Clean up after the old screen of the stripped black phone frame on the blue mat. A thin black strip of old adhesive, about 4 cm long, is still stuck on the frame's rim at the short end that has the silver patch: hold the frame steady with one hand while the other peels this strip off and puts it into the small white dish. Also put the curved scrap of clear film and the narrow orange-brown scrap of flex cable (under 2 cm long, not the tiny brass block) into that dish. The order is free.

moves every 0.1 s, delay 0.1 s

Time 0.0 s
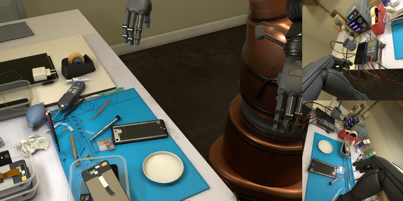C538 R494597446500600500468500405081t513490603i518589604m503590605r489590602e544508514 L566608379499600500531500595081t513510603i518411604m503411605r489410602e625525447

hold
Rm500499500
Ri498500500m500484499r500491501
Ri496500500m500463488r500464495
Ri496500500m501453468r502446473
Ri497500500m502464463r502456456
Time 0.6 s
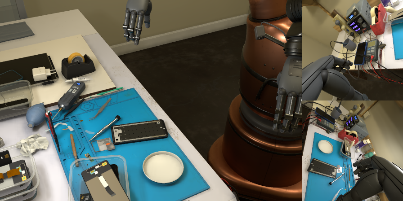C538 R494597446500600500468500405069t513490603i514589604m504553593r489554597e544508514 L566608379499600500531500595081t513510603i518411604m503411605r489410602e625525447

Rm502483473r502479460
Rm501496488
Rm500498494
Rm500500496r500501497
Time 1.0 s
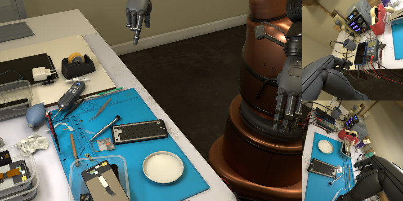C538 R494597446500600500468500405061t513489603i513589604m505537566r491533557e544508514 L566608378499600500531500595081t513510603i518411604m503411605r489410602e625525447

Rm500500497 Lt506497501i500497499m500499500
Lt531478501i501492497m500492499r500497499
Lt549452489i503479488m500481496r499489496
Lt543430472i504473481m500470487r497477487
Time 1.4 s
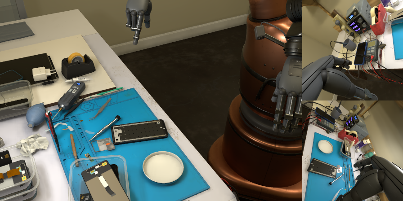C538 R494597446500600500468500405061t513489603i513589604m505537563r491534555e544508514 L566608378499600500531500595077t542492604i519403601m503402604r489406601e625525447

Lt510424460i504477481m500471483r496474483
Lt489446468i502486486m500484489
Lt482471483i501495494m500492493
Lt489489494m500495495r499496496
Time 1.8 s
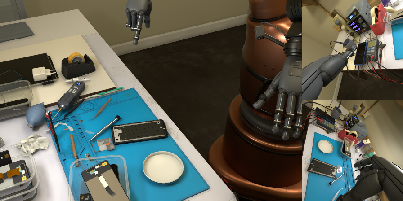C538 R494597446500600500468500405061t513489603i513589604m505537563r491534555e544508514 L566608378499600500531500595027t554418565i522381584m503375590r485381585e625525447

Rt500501500i500499500 Lt493495498
R499501499500502500500t500508501i499491500 L497501502500503500500
R498504496499505500500t500512496i500487494 L493504506499507500500
R496507493499508500500t500515490i500485488 L489506509498511500500
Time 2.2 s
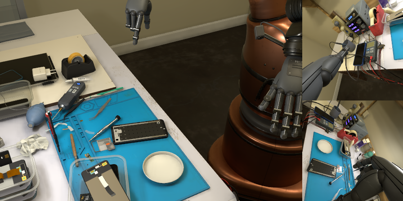C538 R493598446500600499464500407049t513497604i513579604m505537563r491534555e544508513 L564609380499600500536501593024t547413563i522382585m503371585r485379582e624525447

R494510491499511500500t500513487i500489488 L486508511498515501500t501500499
R493511490498513500500t500511490i500490493 L485510512499517501500t501500500
R493512490498513499500t501511495i501490498 L484510513499517500500t499500500
R493512490498513499500t501510498i501491499 L484509513498516500500
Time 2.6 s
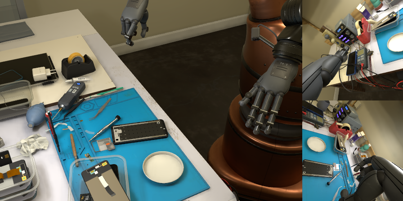C538 R490603441501600497448498415026t513512591i513565592m505537563r491534555e541510509 L557612385498600497558503582024t548413563i522382585m503371585r485379582e625526445

R492511489499513500500t501512499i501488499 L484509513498516501500
R493511489499513500500i502488500 L484509513498517501500t500499500
R494512489498513500500i501495500 L484510512499517501500
R493512490498513500500t501504500i501495500 L484509512499517500500
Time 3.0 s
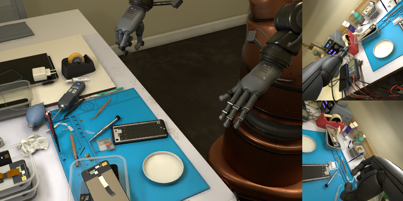C538 R487609437501600495432496427008t514524591i515552592m505537563r491534555e541512499 L550617390496600495576506564024t547413563i522382585m503371585r485379582e625529441

R492511490499514500500t500505500i500498500 L484509513498517500500t500500499
R493511490499513500500t500500498i501492497m500500499r500500499 L484509513498516501500t499500500
R493511490498513500500t500499500i500499500m500500499r500499500 L485510512499516501500
R492512490498514500500t500501500m499500500 L484510512499517501500
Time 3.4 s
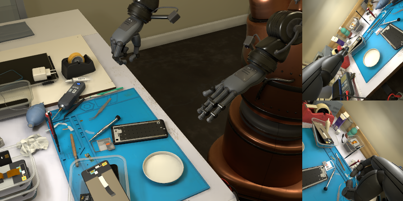C538 R483614432500600492418495443003t514526590i516547590m505537562r491534555e543515488 L543621396495600493590508543024t546413562i522382585m503371585r485379582e627536434

R493512489499513500500m500500501r500500501 L484509512498517501500
R493512490499513500500t501505497i501495497m500500499r500500499 L484509513498516501500
R493512491498513500500t501512494i502488493m500500497r500500498 L484509513499516500500
R493511491498513500500t500501501i500501501m500500501r501500500 L485509512499517500500
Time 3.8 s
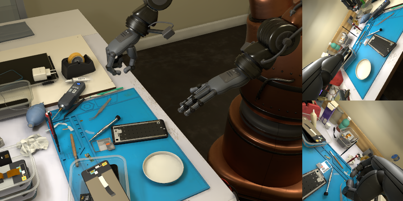C538 R480619427499599490408495460000t515531588i517544589m505537561r491534555e547521474 L535625402492599492598509518024t546413562i522382584m503371585r485379582e630547426

R493511490499514500500i498506503m500500501r500500501 L485509512498517501500
R493512489499513500500i498507504m500500502 L484509513498517501500
R493512490498513500500i499503501 L484509513498517501500
R492512491498514500500t500499500 L484510513498517501500
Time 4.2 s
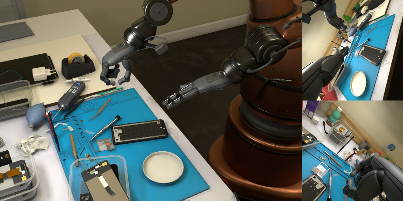C538 R476625423497599488402494480001t515530591i516550592m505536562r491534555e555530459 L528629407489599491599510491024t546413562i522382584m503371585r485379582e629562422

R493512490499513500500 L485510512498516501500
R494510490499511500500 L486509511499515500500
R495507493499509500500 L488507510499513500500i500498497
R497504496499506500500 L492504507499508501500
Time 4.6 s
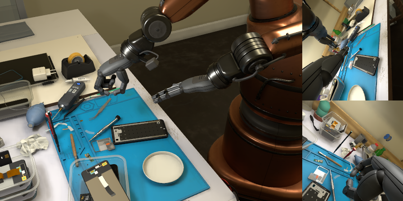C538 R473629419495599486400495497001t515529590i516550592m505537562r491534555e563545446 L522633412487599492595510469024t546413562i522381584m503371585r485379582e623574425

L497501503
hold
hold
R500500501
R500502501 L501502500
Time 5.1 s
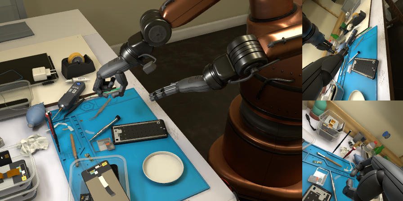C538 R473629418495599486400495499001t515529590i516550592m505537562r491534555e564547445 L521633413486599492594511467024t546413562i522382584m503371585r485379582e622575426

R500508500e500508500 L501508500e500511500
R501516500e500516500 L500516500e500519500
R500523500e499521500 L500523500e499523501
R500523500e498521500 L500523500e499521501
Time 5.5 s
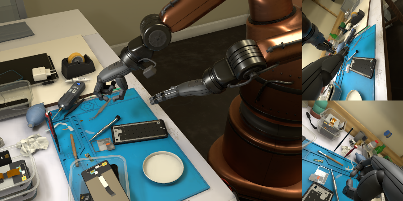C538 R473635418495599486400495499001t515529590i516550592m505537562r491534555e564553445 L521639412486599492594511467024t546413562i522382584m503371585r485379582e622582426

R500520501e499520500 L500520500e499520501
R500517501e500519500 L500517501e499519500
R500518500e500519500 L500518501e500519500
R500519500e500519500 L501519500e500519500
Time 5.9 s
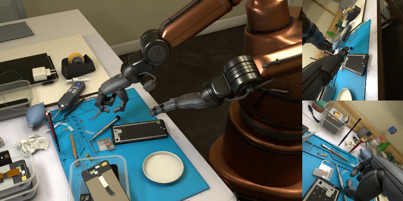C538 R473644418495599486400495499001t515529590i516550592m505537562r491534555e564561445 L521648413486599492594511467024t546413562i522382584m503371585r485379582e622591426

R500518500e500518500 L501518500e500518500
R500516500e500517500 L500516500e499518501
R500514501e501516501 L500514500e499516501
R500508501e502512501 L500508500e500511500
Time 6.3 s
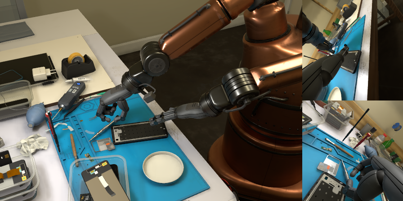C538 R473652418495599486400495499001t515529590i516550592m505537562r491534555e564569445 L521656413486599492594511467024t546413562i522381584m503371585r485379582e622598426

hold
hold
R501500500 L500500501
hold
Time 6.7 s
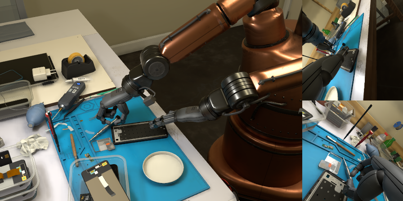C538 R473653418495599486400494499001t515529590i516550592m505537562r491534555e564570445 L521657413486599492594511467024t546413562i522381584m503371585r485379582e622599426

hold
R501502500 L501502501
R501505499 L502506501500501500500
R501507498500501500500 L502509500
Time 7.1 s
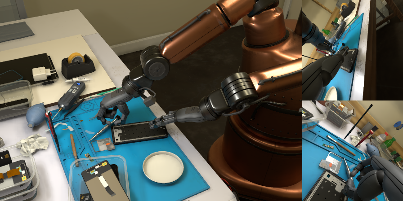C538 R473654418495599486400495499001t515529590i516550592m505537562r491534555e564571445 L521658413486599492594511467024t546413562i522381584m503371585r485379582e622600426

R501507498 L501508500
R501507499 L500508500
R500506501 L500508500i500499499
R500505501 L500507501
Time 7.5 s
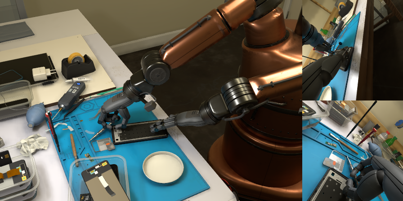C538 R474657417495599486400495500001t515529590i516550592m505537562r491534555e564573444 L522662413486599492593511466024t546413562i522381584m503371585r485379582e622603426

R500504500 L501506500i500499499
R500503500 L501505500i501499499
R500502500 L500504500500501499500i501500499m501501502
hold
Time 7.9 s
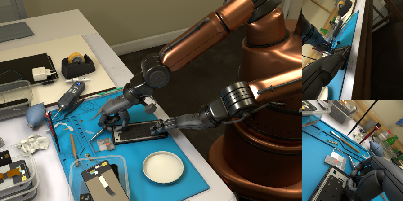C538 R473659418494599486400494500001t515529590i516550592m505537562r491534555e563574444 L522664413485599492593512466026t546413562i522378580m503369583r485379582e622604426

Lm501502502
Li501501500
R500501500 Li501500499
R500502500 Li501501500m501503503
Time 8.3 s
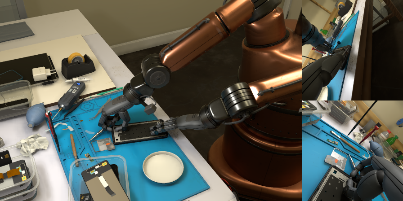C538 R473659418494599486400494500001t515529590i516550592m505537562r491534555e563574444 L522664412484599493593512466026t546413562i522379581m504370584r485379582e622604426

Ri499500500 Li501500499m501503504
R500502500 L500503501499500498500i501501500m501503504
Li501500498m501504504
Li501501499
Li501499497
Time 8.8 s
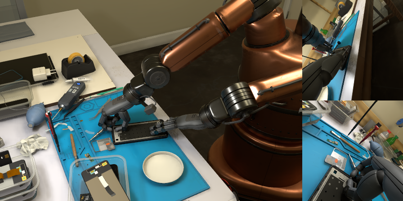C538 R473659418494599486400494500001t515529590i515550591m505536562r491534555e563574444 L521663413484598493593512466025t546413562i522379582m504370585r485379582e622604426

Rt500499501 L501503501i501499497m500504504
R499501501i500501501 Li501498495m500503504
R498501502 Li501498495
R497500502 Li501497494
Ri499501500 Li501498494m501505505
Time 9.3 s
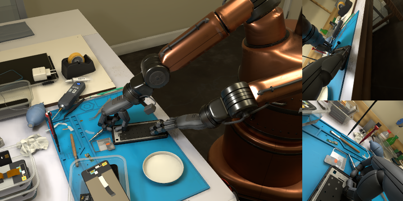C538 R473659418495599486400494500002t515529590i515550592m505536562r491534555e563574444 L522664413485599493593512466026t546413562i523378580m503370584r485379582e622604426

Li501497494m501505506
Rt500505500i501495500 Li500500499
Li500501503m501506506
Ri501495500 Li499502504m501506507
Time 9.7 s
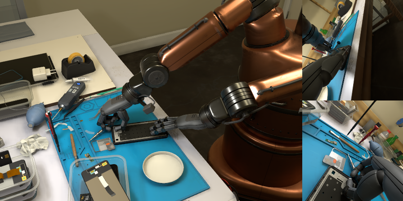C538 R473659418495599486400495500000t515531591i515549592m505536562r491534555e563574444 L522664413485599492593512466027t546413562i523376575m503370584r485379582e622604426

Rt500504500i500500499 Li499504505
Rt500503500 Li499502502m501506507
Rt500499499i500497498 Li500501501m501506506
Rt500500499i500495498m500500498r500500498 Lm501505505
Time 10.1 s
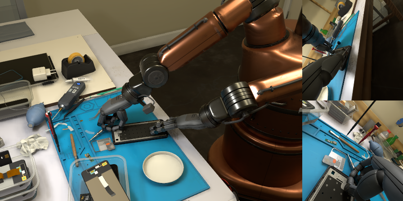C538 R473659418495599486400495500000t515535591i515549592m505536562r491534555e562574444 L521663413484598492593512466025t546413562i522379581m503371586r485379582e622604426

Rm500500497 Li500501500
Ri501495498r500500497 Lm502506506
R501499500m500500497 Li500499499
R501498500t500501499r500501498
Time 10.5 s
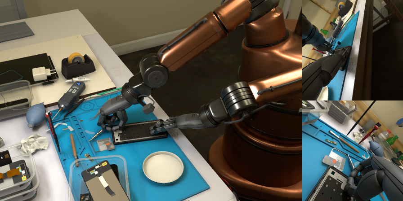C538 R472659418495599486400495500000t515534590i515548593m505537559r491534553e562574444 L521663413484598493593512466025t546413562i522380582m504371586r485379582e622604426

R501497500m500500498 Li500499498
R501496500r500501499 Lm501505506
R500496500 Li500500499
R500497499 Li500500498
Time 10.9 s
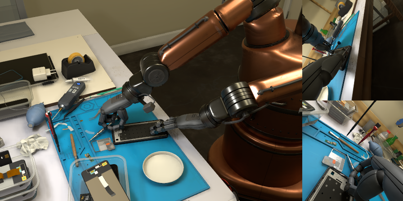C538 R473658418495599486400495500000t515534590i516545591m505537557r491535551e563573445 L521663413484598493593512466025t546413562i522379581m504371585r485379582e622604426

R500497499 Li500501499m501505505
R500497499 Li501500497
R499497499
R500497499 Li501498495m501506506
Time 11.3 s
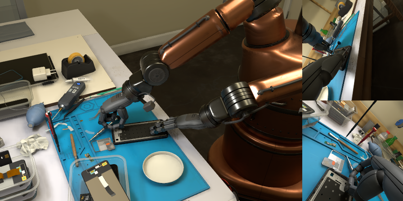C538 R473657418495599486400495500000t515534590i516545591m505537557r491535551e564573444 L521663413484598493593512466025t546413562i523379580m504371585r485379582e622604426

R501496499 Li500500499
R500495498 Li499501502
R500495498 Li499502504
R500496498
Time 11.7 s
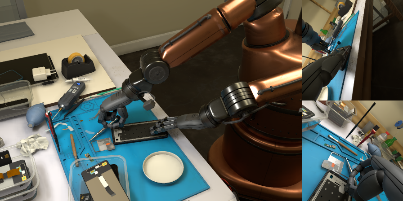C538 R473655417495599486400495500000t515534590i516545591m505537557r491535551e564573444 L521663413484598492593512466025t546413562i522379580m504371585r485379582e622604426

R500497499 Li500501503
R500499500 Li500501501
Li500500501
hold
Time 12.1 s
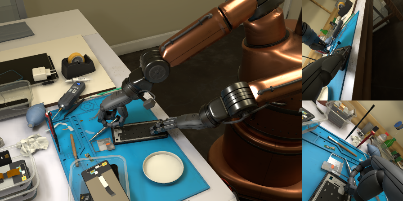C538 R473654417495599486400495500000t515534590i516545591m505537557r491535551e565573444 L521663413484598492593512466025t546413562i522379581m504371585r485379582e622604426

R500499500 L501502500
R501496499 L502497500i500502502
R503492497 L504491500i500503503m501506507
R505489495 L511481497500498499500i500500499
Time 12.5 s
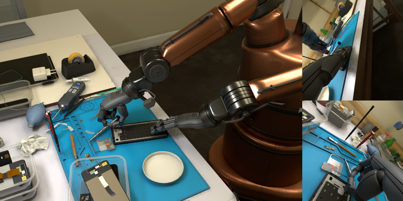C538 R473652416495599486400495500000t515534590i516545591m505537557r491535551e566572444 L522662413485599492593511466023t546413562i522381583m504374589r485379582e623602425

R508487493 L520473495500496499500i500499498m501503503
R511489489499497500500 L531474493500493499500m500497496
R515492485499494500500 L539479492500491500500m499495495
R520495481499492500500 L543482491500490500500m499495494
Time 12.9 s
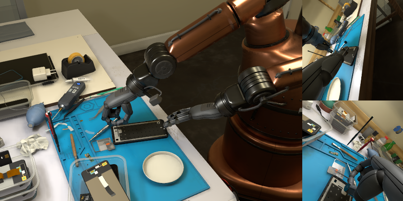C538 R478648411495599485400495496000t515534590i516545591m505537557r491535551e570569444 L535651409487599491596511475023t546413562i522380581m505374589r485379582e636586418

R524498477498491499500 L544482492500489500500
R525499475498491499500 L544482492500489500500e535458500
R525500475498491500500 L543482492500490500500
R525500475498491500500 L543482491500490499500
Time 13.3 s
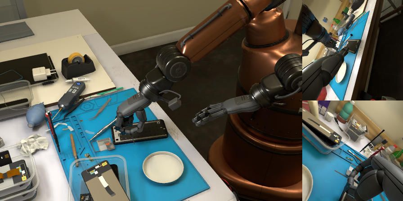C538 R489648400498598482402495482000t515534590i516545591m505537557r491535551e573565445 L554644405488599488599511491024t546413562i522380581m504372586r485379582e652567418

R525500475498490499500 L543482491500490499500
R525501476498490499500 L543483492500490500500
R523505477498491500500 L542483491500490500500
R518511482498494500500 L539483492501491499500
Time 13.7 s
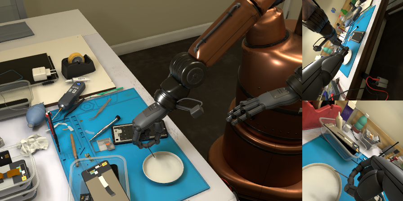C538 R499649389501598479405495468000t515534590i516545591m505537557r491535551e574563445 L574636401490599487599511507025t546413562i522380581m504372585r485379582e664551425

R512516488 L534486494501492499500
R507515493 L524491496500494500500
R504511497 L514494497500496500500
hold
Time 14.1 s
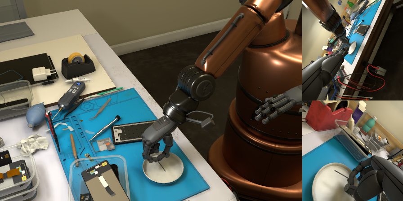C538 R503655385502598479406495467000t515534590i516545591m505537557r491535551e575567444 L585632399491599486598511517025t546413562i522380581m504372585r485379582e671544429

R500501500
hold
hold
R500504500
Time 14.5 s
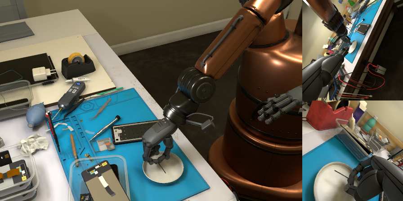C538 R503655385502598478406495467000t515534590i516545591m505537557r491535551e574567444 L585632399492599487598511517025t546413562i522380581m504372585r485379582e671544429

R500507500
R500509501
R500508501t500501500i500499500m500500501r500500501
R500505501t500499500i500501500m500500502r500499502
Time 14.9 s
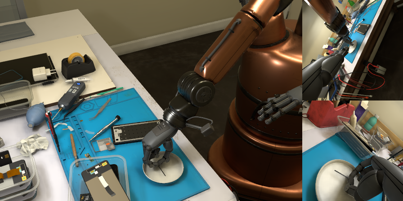C538 R503659385502598479406495467000t515534590i516545591m505536557r491535551e573569443 L585632399492599486598511517025t546413562i522380581m504372585r485379582e671544429

R500501500t500493500i499506500m500501503r500499503
Rt500494501i499506500m500501503r500499503
Rt500495501m500500502
hold
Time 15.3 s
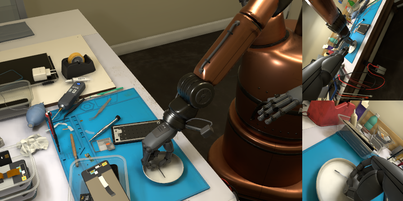C538 R503659385502598479406495467003t515528590i515551591m505537561r491534555e573569443 L585632399492599486598511517025t546413562i522380581m504372585r485379582e671544429

Ri500501500m500500501
Rm500500501
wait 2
R499493501
R497487502
R493482506500498500500
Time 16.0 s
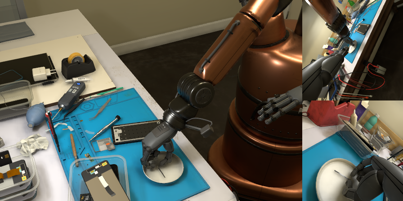C538 R503657386502598478406495467004t515528591i515551592m505537562r491534555e573568444 L585632399492599487598511517025t546413562i522380581m504372585r485379582e671544429

R488481510501495500500
R481486514501490500500
R478495516501485500500
R475497517500483500500
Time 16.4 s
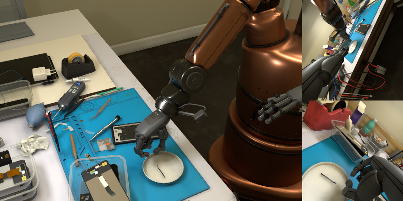C538 R496651390504598480410495457004t515528591i515551592m505537562r491534555e557559454 L585632399492599487598511517025t546413562i522380581m504372585r485379582e671544429

R475497518500483501500
R475497518500483501500
R474499518500483500500
R473499518500484500500
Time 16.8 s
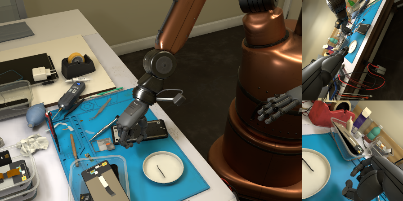C538 R486651399508598483425494435004t515528591i515551592m505537562r491534555e535559472 L585632399492599486598511517025t546413562i522380581m504372585r485379582e671544429

R474499518500484500500e471514527
R475499518500483500500 L501500500
R475500518500483500500
R474500519501484500500
